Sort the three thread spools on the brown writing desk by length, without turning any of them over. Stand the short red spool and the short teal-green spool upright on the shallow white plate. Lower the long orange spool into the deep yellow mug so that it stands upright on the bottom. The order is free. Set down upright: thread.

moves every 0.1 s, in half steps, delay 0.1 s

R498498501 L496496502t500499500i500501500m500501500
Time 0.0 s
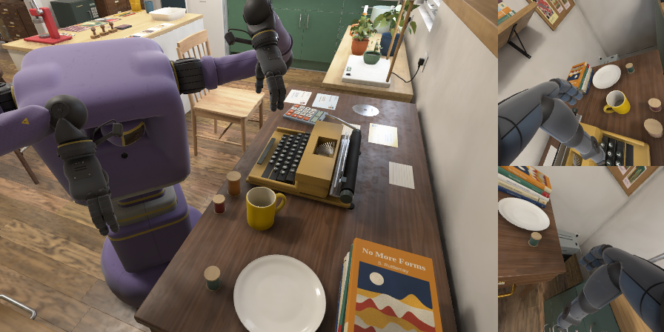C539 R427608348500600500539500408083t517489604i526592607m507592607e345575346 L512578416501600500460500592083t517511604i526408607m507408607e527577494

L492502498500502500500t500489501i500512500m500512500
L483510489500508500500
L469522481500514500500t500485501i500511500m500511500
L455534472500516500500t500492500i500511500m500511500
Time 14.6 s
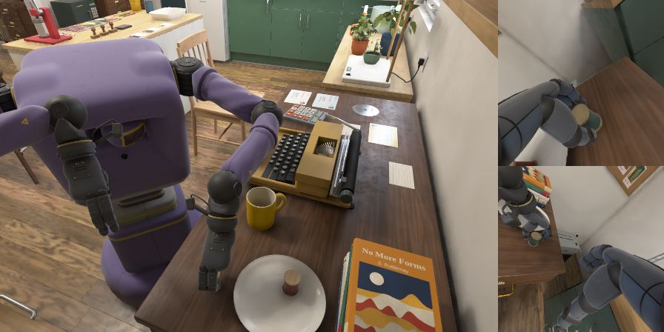C539 R426608348500600500539500408083t517489604i526592607m507592607e345575346 L480646334500600500511500599037t517486606i526434607m507434607e513597426

Lt500496500i500505500m500505500
Lt500496500i500505500m500505500
Lt500501500i500503500m500501500
Lt500496499i500502499m500501499
Lt501492498i500504498m500502499
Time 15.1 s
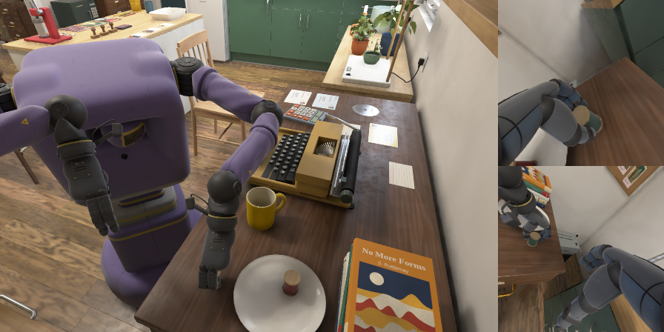C539 R426608348500600500539500408083t517489604i526592607m507592607e345575346 L480645335500600500511500599031t517485606i526438607m507438607e513597426

L499490503t501488498i500506498m500503499
L499478503t501490498
L504458500i500507498m500504499
L513444495
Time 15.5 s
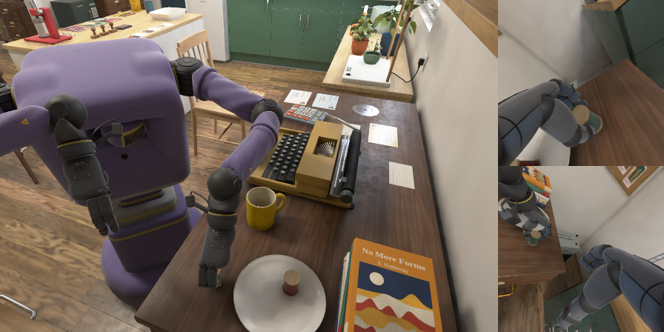C539 R426608348500600500539500408083t517489604i526592607m507592607e345575346 L480643335500600500511500599029t517483605i526438606m507438606e513596427

L542442486
L572452477
L591472471
L593494470
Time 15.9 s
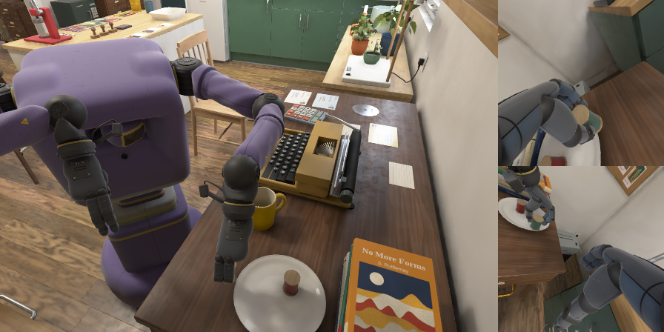C539 R426608348500600500539500408083t517489604i526592607m507592607e345575346 L494632330500600500511500599029t517483605i526438606m507438606e513591426

L584512475
L566522480
L541528487
L516526496
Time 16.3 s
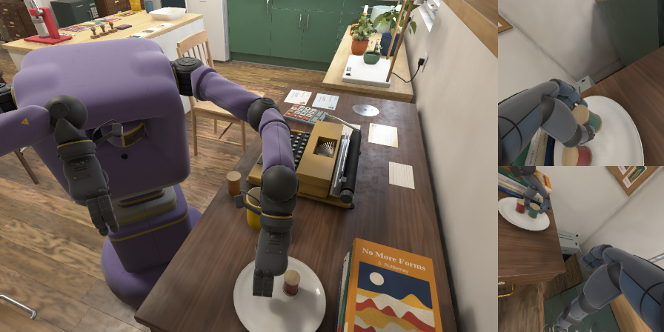C539 R427608348500600500539500408083t517489604i526592607m507592607e345575346 L509636325499600500511500599029t517483605i526438606m507438606e510593422

L503518501
L499508503
hold
hold
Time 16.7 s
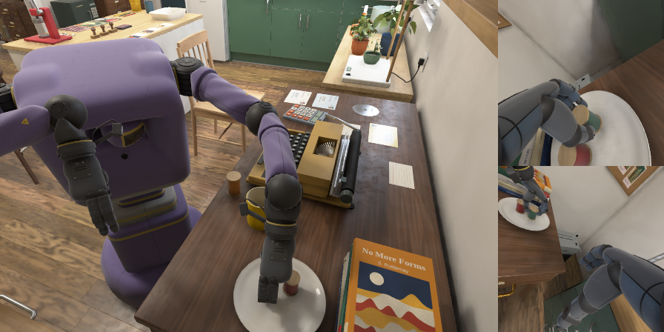C539 R426608348500600500539500408083t517489604i526592607m507592607e345575346 L510640325500600500511500599029t517483605i526438606m507438606e509595421

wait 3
L496496502
hold
hold
L497496504
Lt500491499
hold
L497500504
L497506504e494498494
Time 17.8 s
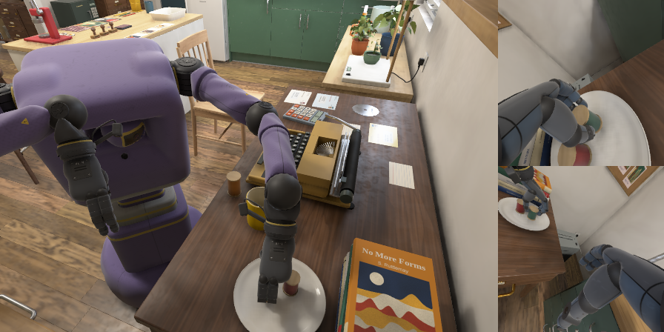C539 R426608348500600500539500408083t517489604i526592607m507592607e345575346 L510640325500600500511500599029t517483606i526439606m507439606e509596422

L496508502
L498506501
L497508504
L497508504
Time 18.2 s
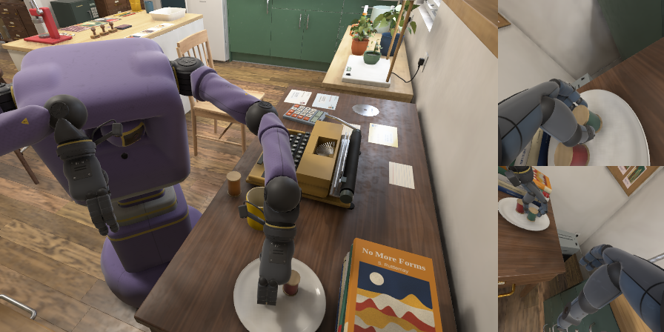C539 R426608348500600500539500408083t517489604i526592607m507592607e345575346 L510642325500600500511500599029t517483606i526439606m507439606e509596421

L497508504
L498508501
L498508501
L497508504
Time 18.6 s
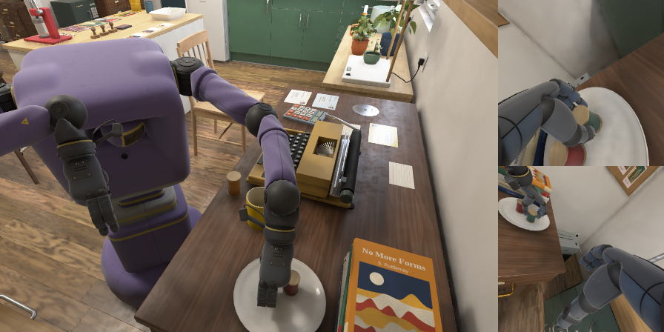C539 R426608348500600500539500408083t517489604i526592607m507592607e345575346 L510644325500600500511500599029t517483606i526439606m507439606e508597421

L497496504
hold
hold
hold
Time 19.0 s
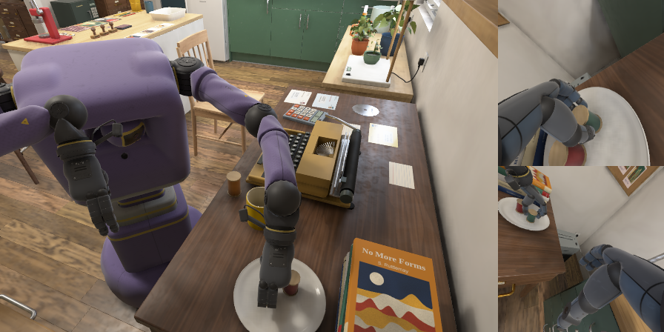C539 R427608348500600500539500408083t517489604i526592607m507592607e345575346 L510644325500600500511500599029t517483606i526439606m507439606e508597421

hold
hold
L497496504500502500500t500494499i500504499m500502500
Lt500499500i500501500m500501500
L497496504500502500500t500502500i500498500m500498500
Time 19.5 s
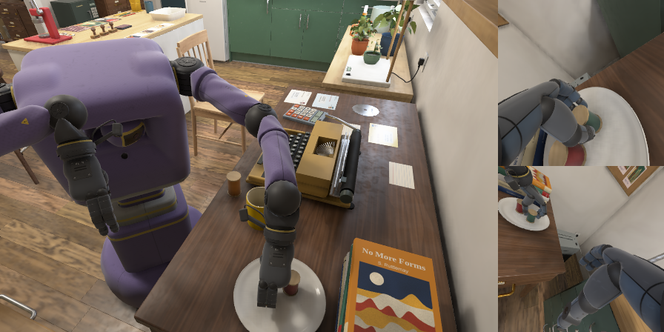C539 R426608348500600500539500408083t517489604i526592607m507592607e345575346 L510644325500600500512500599029t517483606i526439606m507439606e508597421

L497494504t500504500i500496500m500496500
L496488502t500507500i500492500m500492500
L498480501498498501500t500513500i500487500m500486500
L497462504t500510500i500489500
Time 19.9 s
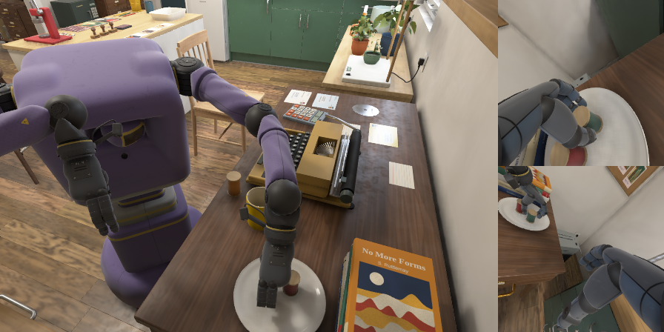C539 R426608348500600500539500408083t517489604i526592607m507592607e345575346 L510642325499600500512500599046t517491606i526430607m507430607e508596421

L498444508497500499500m500493500
L495426521496504500500
L492418539496506500500
L485428565496506500500
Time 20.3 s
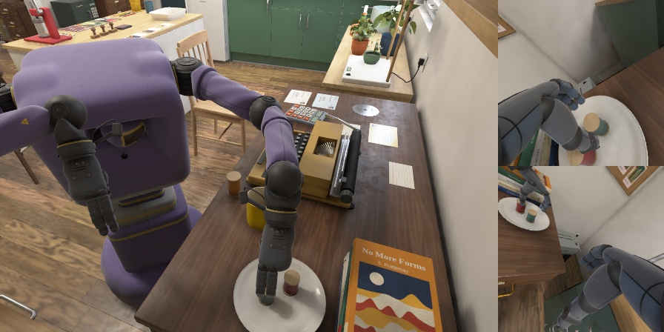C539 R427608348500600500539500408083t517489604i526592607m507592607e345575346 L509628329500600497514503599058t516497606i526423606m507423606e514591427

L482448587496504502500e552482579
L479470603496504502500t500499500e552488590
L475486609496506502500
L474496612496506502500
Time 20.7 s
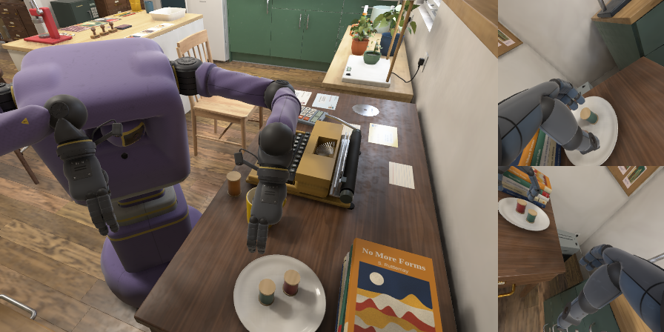C539 R426608348500600500539500408083t517489604i526592607m507592607e345575346 L505621346499600494517506598058t516497606i526423606m507423606e522588441

L476498611495504503500
L476498611496504502500
L474498612496506502500
L474500612496506502500
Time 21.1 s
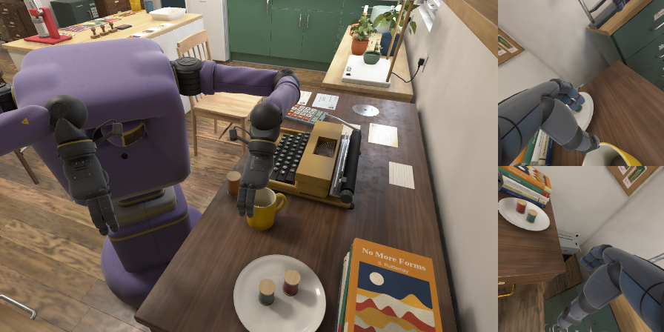C539 R427608348500600500539500408083t517489604i526592607m507592607e345575346 L500621370498599490520510597058t516497606i526423606m507423606e529589464

L475500614496506502500
L474498612496506502500
L475500609496506502500
L478502598496506502500
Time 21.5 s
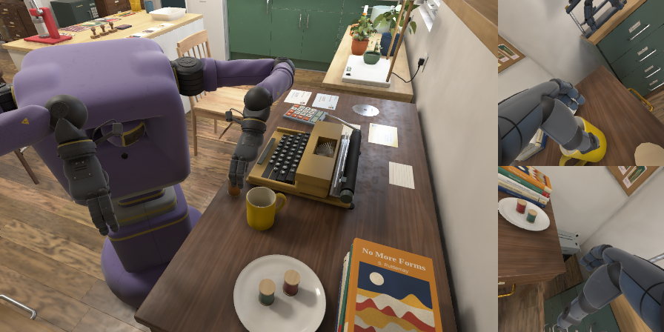C539 R427608348500600500539500408083t517489604i526592607m507592607e345575346 L494622397496599486525514596058t516497606i526423606m507423606e527586494

L481504586496504500500
L484508563496504500500
L489508542496504502500e479496541
L494508522
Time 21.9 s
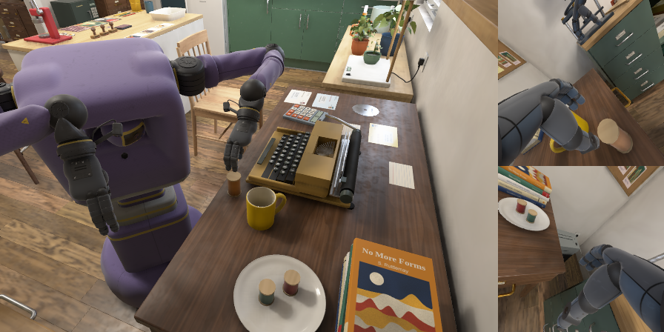C539 R427608348500600500539500408083t517489604i526592607m507592607e345575346 L491624411495598483528517595058t516497606i526423606m507423606e520582511

L498506508
hold
hold
hold
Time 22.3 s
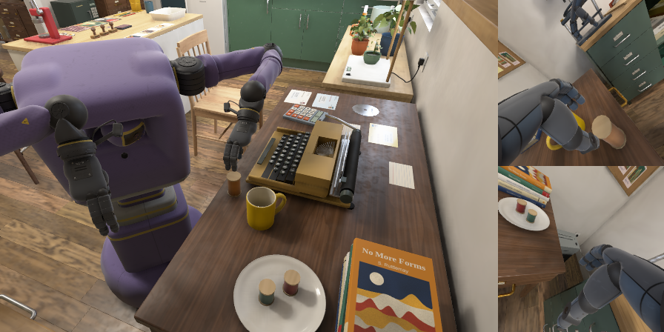C539 R427608348500600500539500408083t517489604i526592607m507592607e345575346 L491625412495598483528518594058t516497606i526423606m507423606e520582512

hold
hold
hold
L497498499
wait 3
L496512500
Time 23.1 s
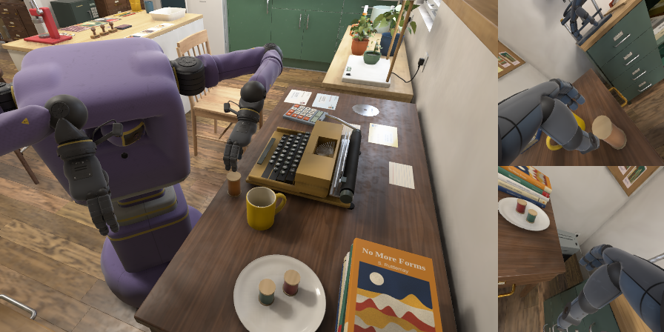C539 R427608348500600500539500408083t517489604i526592607m507592607e345575346 L491625411495598483528518594058t516497606i526423606m507423606e520582511

L493530499
L492546498
L493552499
L496544500
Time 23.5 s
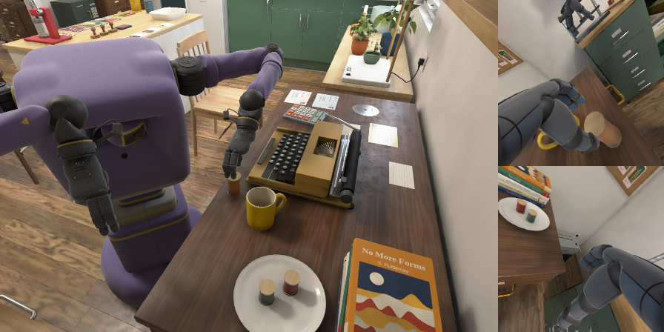C539 R427608348500600500539500408083t517489604i526592607m507592607e345575346 L490633411495598483528518594058t516497606i526423606m507423606e521583510

L496530500
L498516501
L498506501
hold
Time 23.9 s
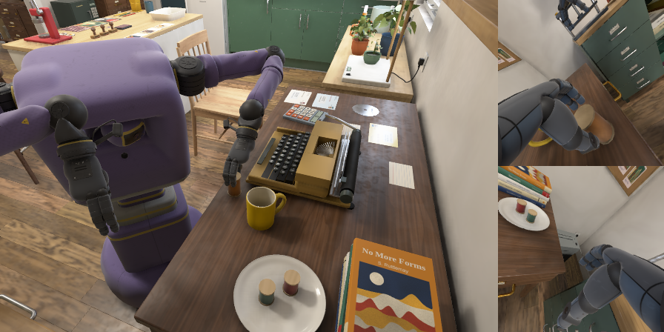C539 R427608348500600500539500408083t517489604i526592607m507592607e345575346 L490639411495598483528518594058t516497606i526423606m507423606e522583508

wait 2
L497498504t500495500i500505500m500505500
L497500506
Li500505500m500505500
Lt500496500i500505500m500505500
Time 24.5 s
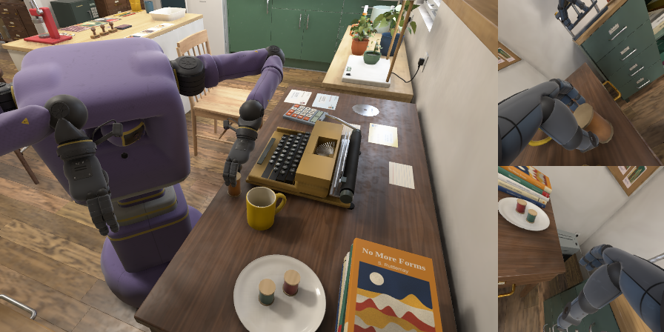C539 R427608348500600500539500408083t517489604i526592607m507592607e345575346 L489639411495598483528518594051t517493606i526427607m507427607e522583508

Lt500496500i500505500m500505500
Lt500496500i500505500m500505500
Lt500496500i500505500m500505500
Lt500496500i500502500m500505500
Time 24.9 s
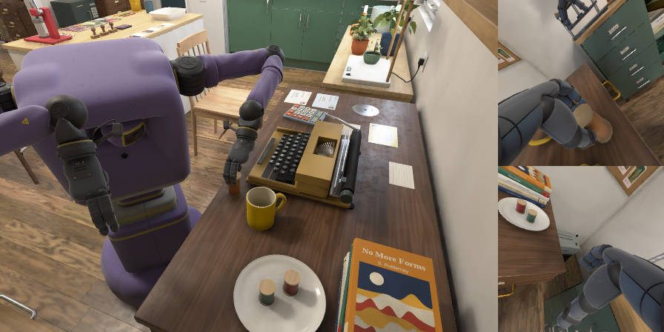C539 R427608348500600500539500408083t517489604i526592607m507592607e345575346 L489640411495598483528518594041t517489606i526433607m507433607e521583509

Lt500501500i500499500m500505500
Lm500503500
Lt501496499i500503499m500502499
L498496501t501491499i500505499m500503499
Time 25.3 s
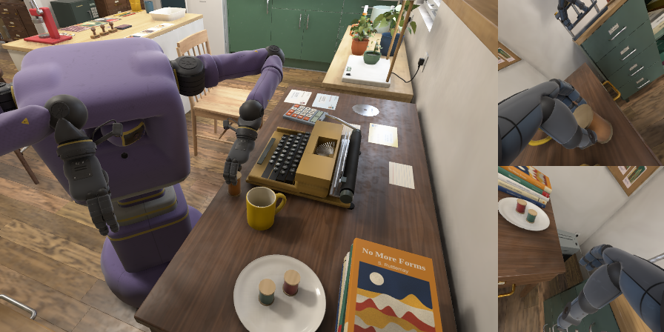C539 R427608348500600500539500408083t517489604i526592607m507592607e345575346 L489639411495598483528518594040t516490606i526434607m507434607e521583509

L498490501t501488499i500507498m500504499
L498480501
L496462502i500508498m500505499
L496442502502502499500
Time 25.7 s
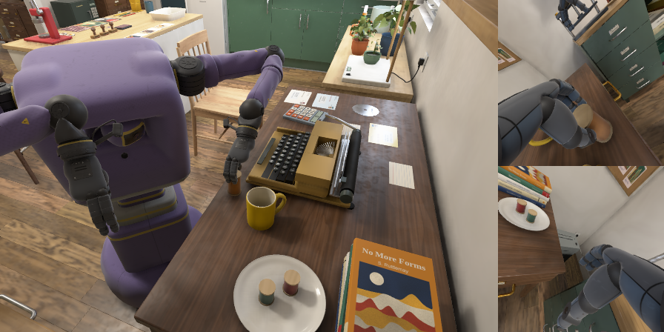C539 R427608348500600500539500408083t517489604i526592607m507592607e345575346 L489637411495598483528518594037t516488606i526435606m507435606e521583509

L501422497
L504408491504500498500
L512406480
L521414463502500499500
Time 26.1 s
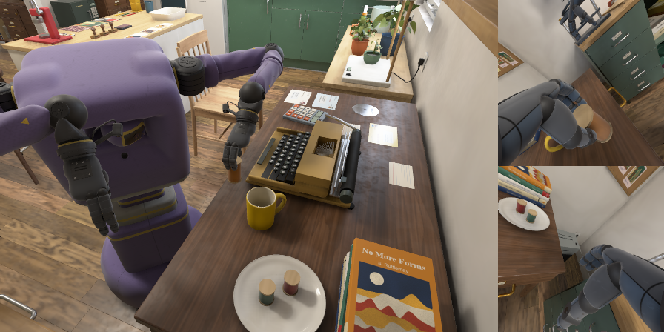C539 R427608348500600500539500408083t517489604i526592607m507592607e345575346 L490623410496599485528516595037t516488606i526435606m507435606e521582509

L534434445504500498500
L542454431
L547476424502500499500
L549492423502500499500e519506417
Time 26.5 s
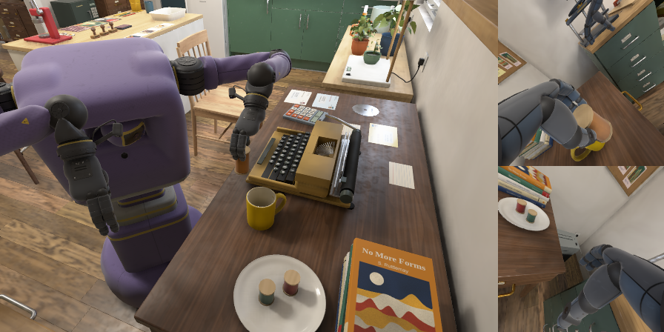C539 R427608348500600500539500408083t517489604i526592607m507592607e345575346 L499608397496599487529513595037t516488606i526435606m507436606e527584492

L543500429504500498500
L535502442
L523508462502500499500
L512510480502500499500
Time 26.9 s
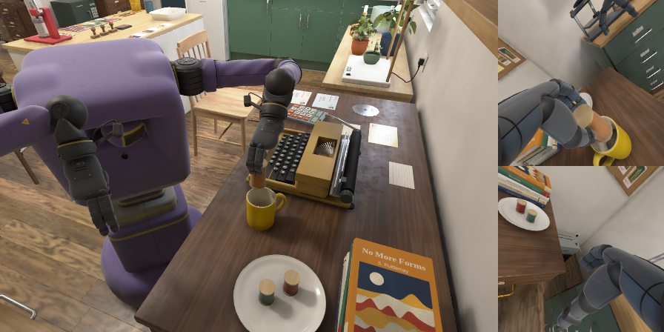C539 R427608348500600500539500408083t517489604i526592607m507592607e345575346 L507608384497599489529511595037t516488606i526435606m507436606e529585481

L504508491
hold
hold
hold
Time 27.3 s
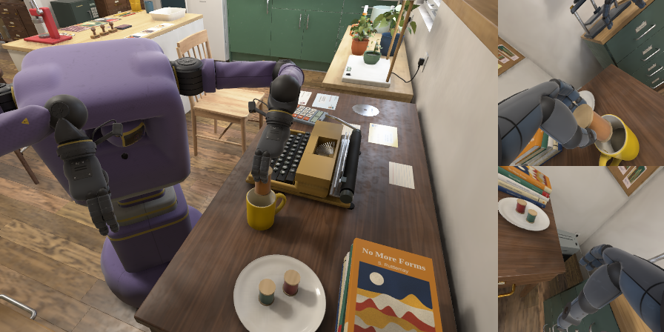C539 R427608348500600500539500408083t517489604i526592607m507592607e345575346 L509610381497599490529510595037t516488606i526435606m507436606e530585478

hold
L496502497
L495510496
L494530494
L494546494
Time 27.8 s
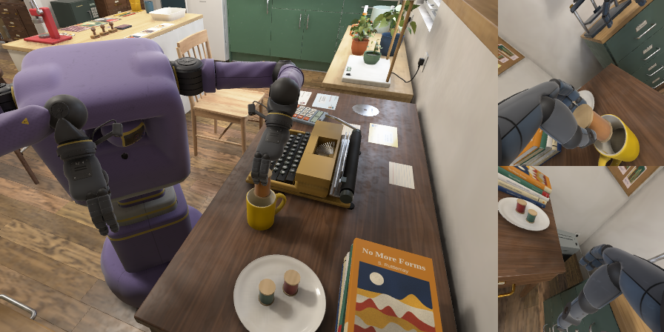C539 R427608348500600500539500408083t517489604i526592607m507592607e345575346 L509613380497599490529510595037t516488606i526435606m507436606e530586478

L495554496
L495552496
L495542496
L494530494
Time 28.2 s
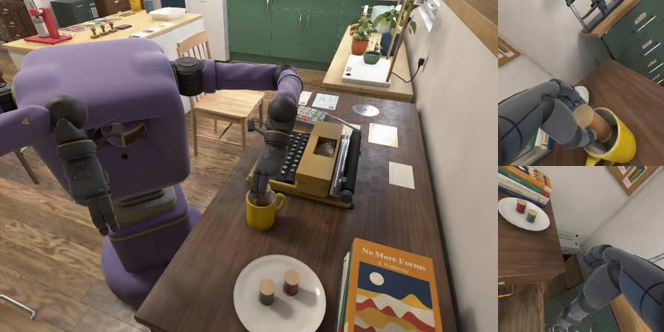C539 R427608348500600500539500408083t517489604i526592607m507592607e345575346 L509624379497599490529510595037t516488606i526435606m507436606e529589478

L494518494
L494510494
L497504495
hold
